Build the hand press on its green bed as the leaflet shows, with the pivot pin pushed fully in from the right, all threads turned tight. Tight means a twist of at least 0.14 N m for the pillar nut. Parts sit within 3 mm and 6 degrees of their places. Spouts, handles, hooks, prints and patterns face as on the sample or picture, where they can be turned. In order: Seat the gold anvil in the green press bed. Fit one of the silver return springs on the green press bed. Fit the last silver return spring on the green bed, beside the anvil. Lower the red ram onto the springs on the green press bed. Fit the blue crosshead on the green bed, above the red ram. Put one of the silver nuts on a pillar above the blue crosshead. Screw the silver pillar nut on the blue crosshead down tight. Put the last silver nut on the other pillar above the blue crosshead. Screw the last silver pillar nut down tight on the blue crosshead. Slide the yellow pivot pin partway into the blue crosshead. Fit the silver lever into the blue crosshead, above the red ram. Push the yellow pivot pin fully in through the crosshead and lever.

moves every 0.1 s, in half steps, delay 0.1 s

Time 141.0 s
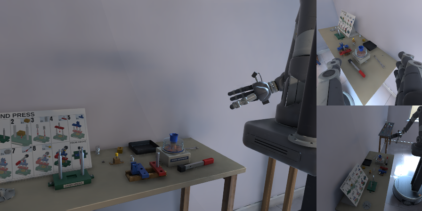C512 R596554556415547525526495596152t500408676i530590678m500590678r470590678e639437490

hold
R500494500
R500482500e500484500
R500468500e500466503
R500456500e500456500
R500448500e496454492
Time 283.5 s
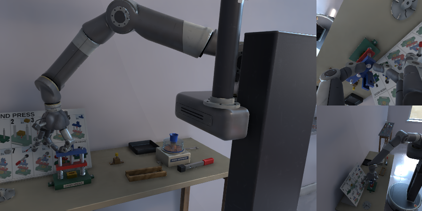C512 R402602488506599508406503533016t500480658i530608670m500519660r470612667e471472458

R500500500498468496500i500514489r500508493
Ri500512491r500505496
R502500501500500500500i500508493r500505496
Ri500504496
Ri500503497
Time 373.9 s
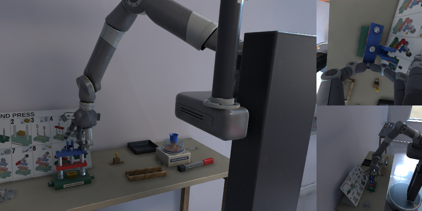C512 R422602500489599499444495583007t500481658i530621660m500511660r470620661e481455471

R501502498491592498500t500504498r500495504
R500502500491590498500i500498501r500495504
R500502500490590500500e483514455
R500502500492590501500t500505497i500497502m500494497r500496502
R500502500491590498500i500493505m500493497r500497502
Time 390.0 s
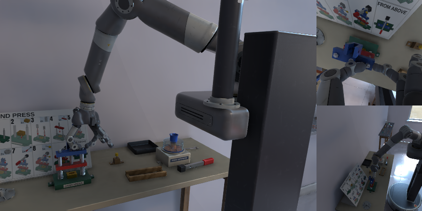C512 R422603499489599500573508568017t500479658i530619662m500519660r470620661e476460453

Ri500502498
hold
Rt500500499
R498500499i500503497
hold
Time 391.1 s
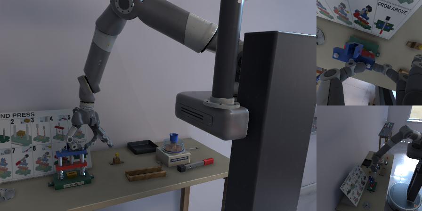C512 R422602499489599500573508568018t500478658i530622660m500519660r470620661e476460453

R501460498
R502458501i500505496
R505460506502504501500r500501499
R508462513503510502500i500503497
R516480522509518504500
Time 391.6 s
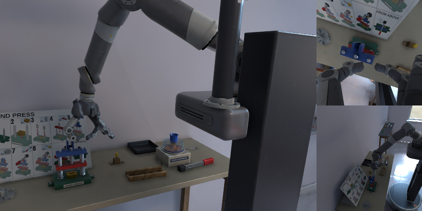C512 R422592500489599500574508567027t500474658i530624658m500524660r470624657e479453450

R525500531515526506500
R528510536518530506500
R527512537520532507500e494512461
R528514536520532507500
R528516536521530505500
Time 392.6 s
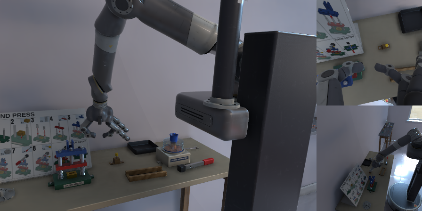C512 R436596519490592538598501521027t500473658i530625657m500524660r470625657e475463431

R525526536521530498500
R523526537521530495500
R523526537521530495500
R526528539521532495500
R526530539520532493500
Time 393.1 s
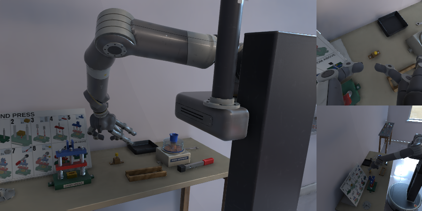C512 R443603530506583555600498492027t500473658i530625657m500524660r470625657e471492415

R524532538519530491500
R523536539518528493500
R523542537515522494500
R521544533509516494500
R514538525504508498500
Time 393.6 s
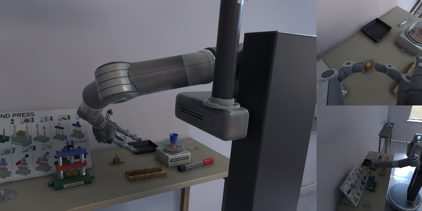C512 R450612541528572563593495464027t500473658i530625657m500524660r470625657e472523416

R510532517e499512519
R504518508e497500510
R500506503e499500504
Re500498500
hold
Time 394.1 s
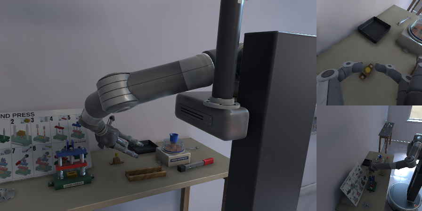C512 R453619545531571564592495461027t500473658i530625657m500524660r470625657e472528421

hold
hold
R501512498
R501524498e500504507
R501528498e496498512
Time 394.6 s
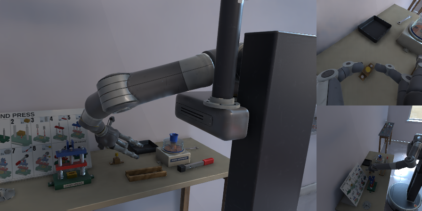C512 R453622545531571564592495461027t500473658i530625657m500524660r470625657e472529422

R498528499e495494514
R500526500e495498516
R500520500e498498509
R501518498e498500509
R500514500e497498510
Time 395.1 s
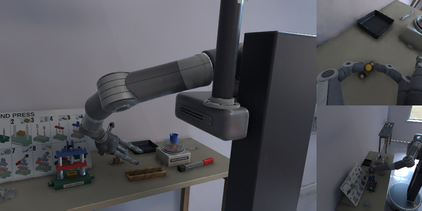C512 R453628544531571564592495461027t500473658i530625657m500524660r470625657e471528425

hold
hold
hold
Rt500505500m500496500
Rt500508500m500493500
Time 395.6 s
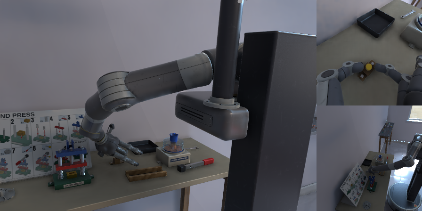C512 R452629544531571564592495461027t500473658i530625657m500524660r470625657e471528427

Rt500505498i500498502m500492497r500497502
Rt500501500i500501500m500497500r500499500
Rt500502500m500495500r500501500
hold
Rt500503500
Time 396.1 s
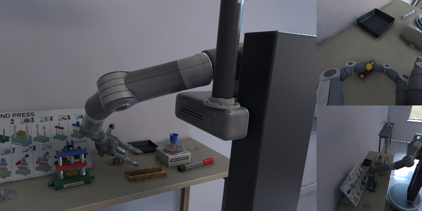C512 R452629544531571564592495461014t500479658i530625657m500516660r470624657e471528427

Rt500503498i500499500m500495497r500499501
Rt500509495i500497503m500485491r500495505
Rt500515491i500493506m500476484r500493506
Rt500514492i500492506m500478486r500493506
Rt500514493i500491507m500479488r500492506
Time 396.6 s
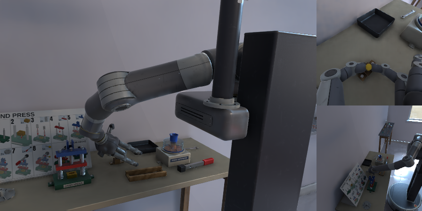C512 R452629544531571564592495461009t500481657i530619662m500513658r470620661e471528427

Rt500513494i500492506m500480489r500492506
Rt500512494i500492505m500481490r500492506
Rt500511494m500482490r500492505
Rt500510495i500496503m500483491r500492505
Rt500509496i500494503m500485492r500492505
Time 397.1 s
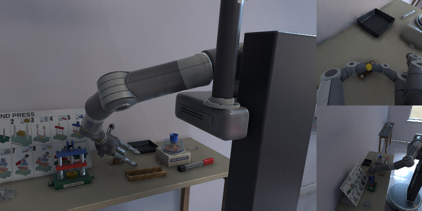C512 R452629544531571564592495461009t500481657i530607671m500514659r470608669e471528427

Rt500508496r500492505
R500496500i500501499m500486493
R502484501m500487493r500497501e503498490
R502470501t500508496r500499500e504496481
R501464498t500507496i500507496r500499500
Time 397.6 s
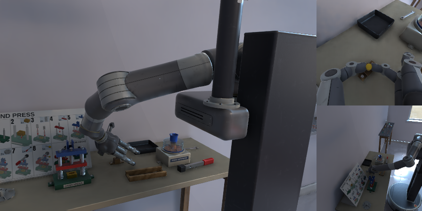C512 R452627545531571564592495461009t500481657i530602674m500514659r470599675e471528426

R500460500m500488494r500497501
R500456500
R500452497497500500500r500496501
R494458491491506506500
R486466485482510511500
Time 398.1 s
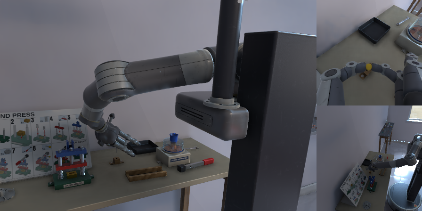C512 R452615544531572562592495461010t500481657i530606671m500514660r470595676e470520422

R483474483475512514500
R480476480471512516500
R481476479471512516500
R482478477471514519500
R481480479471514519500
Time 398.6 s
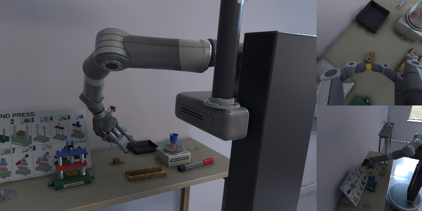C512 R446608537523590537587498450010t500481657i530606671m500514660r470594676e466495435

R481478479473512520500
R481480479473512520500
R484482478473512520500
R483484480473514523500e515438561
R481484479473514523500e519440561
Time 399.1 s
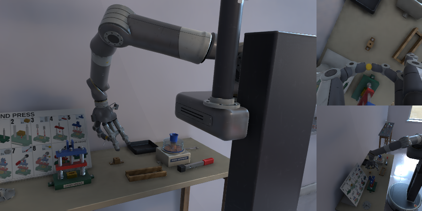C512 R441603531510599513581500441010t500481657i530606671m500514660r470594676e468481446

R483484480473512523500
R484486478476512522500
R482488477478512523500
R483488475477512525500
R482488477477512525500
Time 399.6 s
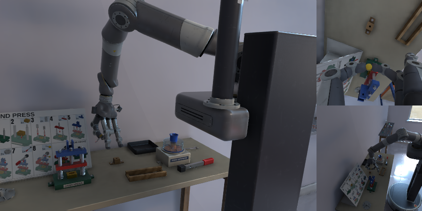C512 R436599524488599491573502432010t500481657i530606671m500514660r470594676e473468460

R485490479477512525500
R484492478478512526500
R485492476478514526500
R485494476480512527500
R483494475481512529500
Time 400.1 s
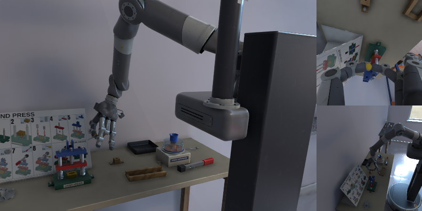C512 R430597517463589474563504423010t500481657i530606671m500514660r470594676e479461473

R483496475480512527500
R483498475481512526500
R481506479485510524500
R478516479490508517500
R479522482494504508500
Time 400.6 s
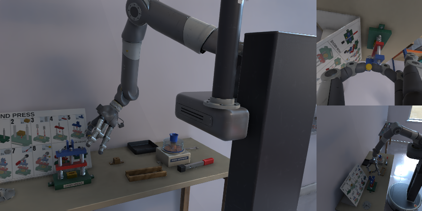C512 R425596511440573467553505416010t500481657i530606671m500514660r470594676e483461484

R480520487
R490514493
hold
hold
R500500500
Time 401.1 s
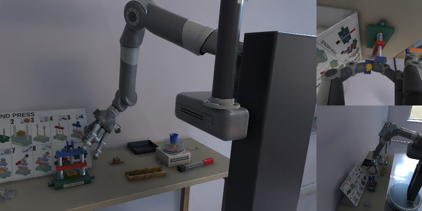C512 R421600508438571466552505415010t500481657i530606671m500514660r470594676e482465485

hold
hold
hold
R495500496
R490500493
R490500493
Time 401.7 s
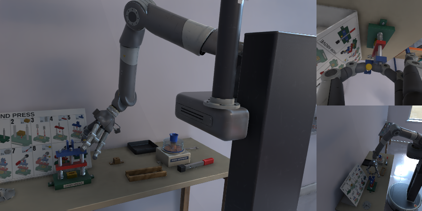C512 R420600508438571466552505415010t500481657i530606671m500514660r470594676e481466485

R494500495
hold
R498498499
hold
R500500500
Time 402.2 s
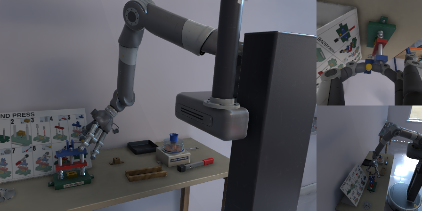C512 R419600507438571466552505415010t500481657i530606671m500514660r470594676e481466484

hold
hold
R500500500500500497500
Re494500488
R497500498
R497500498
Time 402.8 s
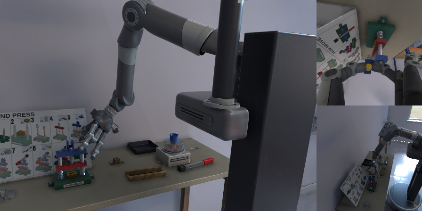C512 R418600506439572466553504415010t500481657i530606671m500514659r470594676e480466483

R497500498501500498500
R494500495
R490500493
R490500493
Rm500487493
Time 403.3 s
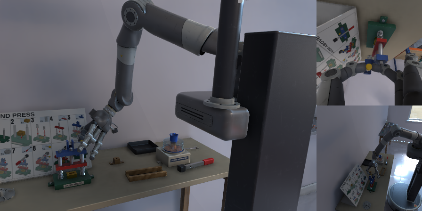C512 R418600506440573467552504415009t500481657i530606671m500514659r470594676e480466482

R492498494t500508497m500486493
Rm500486492
Rt500509496m500485492
hold
R490500493
hold
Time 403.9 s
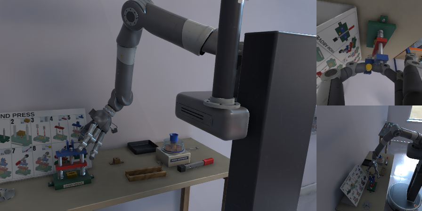C512 R418600506440573467552504415009t500481657i530606671m500514659r470594676e480466481

R489500492
R487500490
hold
hold
hold
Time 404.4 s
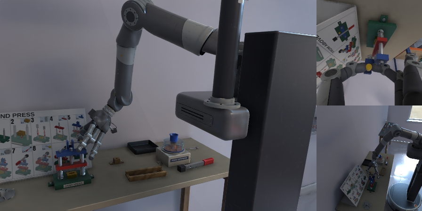C512 R417600506440573467552504415009t500481657i530606671m500514659r470594676e480466481

R487500490
R486500489
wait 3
R495500496
R500500497
R500500497
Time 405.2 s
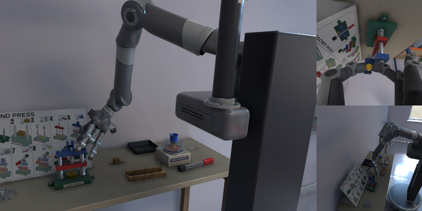C512 R417600505440572467552504415009t500481657i530606671m500514659r470594676e480466481

R498500499
R498500499
hold
Rt500507497m500489494
Rt500502499i500501500m500496498
Rt500499500m500501500
Rt500498500m500502500
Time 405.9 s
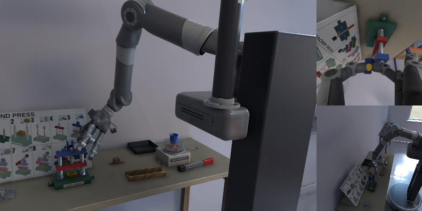C512 R417600505440573466552504415010t500481657i530607671m500514659r470594676e480466481

Rt500497500i500500501m500503500
Rt500496500i500498502m500503500
Rt500494501i500508494m500507500r500514493
Rt500496501i500512491m500507501r500520489
Rt500499501i500510493m500508501
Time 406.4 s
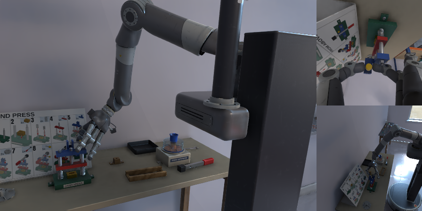C512 R416600505440572466553504415018t500477657i530606672m500518659r470597675e480466481

Ri500511491r500518488
Ri500509493
Ri500506495m500504502r500509493
hold
Ri500505496r500502498
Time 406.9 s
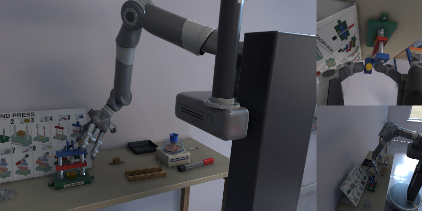C512 R416600505440573466553504415025t500475658i530621660m500523659r470623659e480466481

Rm500503502
hold
Rm500502503r500503497
Rt500504500m500499502r500502498
Rt500505500m500496501
R500502497m500495500
Rt500504500m500495500
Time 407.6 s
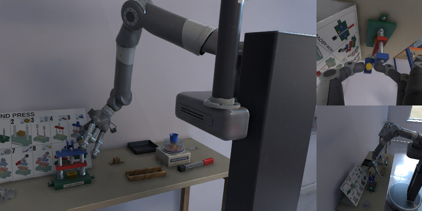C512 R417600505440573466553504415021t500478658i530623658m500522660r470622660e480466481

Rt500498500m500495500r500503497
R502502501m500495500
Rm500495500
R500500500500502500500t500503498i500501499m500496498r500503497
Rt500511494i500498502m500486491r500500499
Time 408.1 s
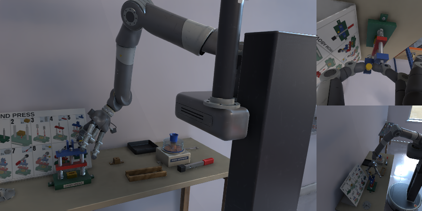C512 R417600505440573466553504415014t500478658i530623658m500515660r470621660e480466481

R499500502t500517491i500494505m500478485r500496503
Rt500512494i500490508m500483490r500493506
Rt500508497i500491507m500487494r500492506
Rt500507497i500492506m500488494
Ri500492505m500488494r500496503
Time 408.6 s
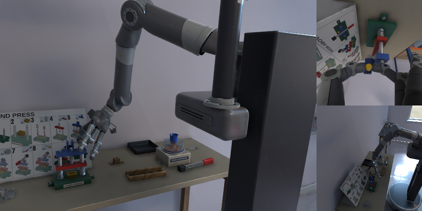C512 R416600505440573467552504415009t500481657i530615665m500514659r470612667e479466481

Ri500493505
Ri500494504
Ri500495503
Ri500499500
Ri500499500
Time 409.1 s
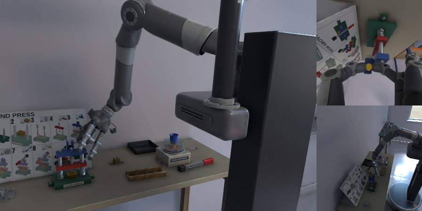C512 R416600505440573467552504415010t500481657i530605672m500514659r470608670e480466481

Ri500498501
Ri500495502
R504500501
R506500502i500496502
R508500503t500509496i500495502m500486493
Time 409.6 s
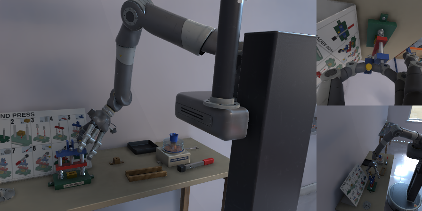C512 R417600505440573467552504415010t500481657i530600674m500514659r470608670e480466481

R509500504t500510495i500495502m500483491
R511500506t500512493m500481488
R511500506t500514492m500478486
R510500507t500516491m500476484
Rt500518489m500474481
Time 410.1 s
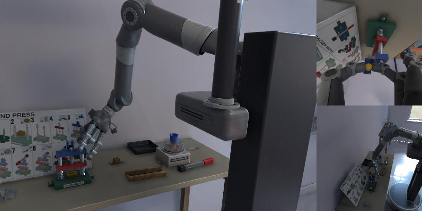C512 R417600505440572467552504415009t500481658i530595676m500513660r470608670e480466482

Rm500474482
Rt500519489m500472481
hold
R505500504
R502500501
R500500500
hold
R501500498
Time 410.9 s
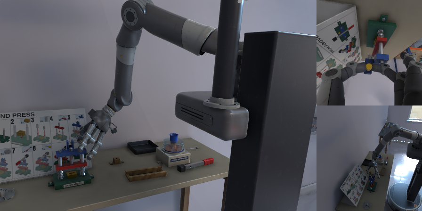C512 R417600506440573467552504415008t500482658i530595676m500513660r470608670e480466481

Rt500515491i500498501m500476484r500499501
Rt500510495i500497501m500483491
Rt500504498i500499500m500493497
Rt500499500i500501499m500500501r500501499
Rt500498500i500502499m500501500
Rt500497499m500502499
Rt500496499m500504499r500501500
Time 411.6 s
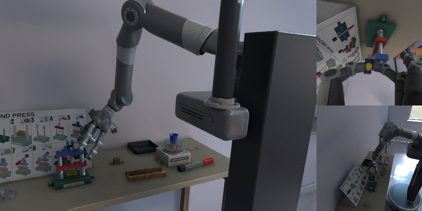C512 R417600506440573467552504415013t500479658i530594676m500515661r470607671e480466481

Rt500494499i500513494m500508499r500509494
Rt500495500i500522488m500509500r500512491
Rt500499501i500521488m500509501
Ri500516489m500507501
R500500500t500501500i500511491r500505496
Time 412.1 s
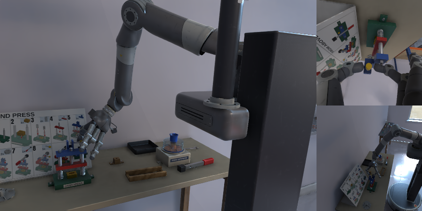C512 R417600505440573467552504415025t500474658i530615665m500523659r470616665e480466481

Rm500504502
Ri500505496r500505496
Ri500503498m500502502r500505495
Rm500502502r500505496
Rm500501502
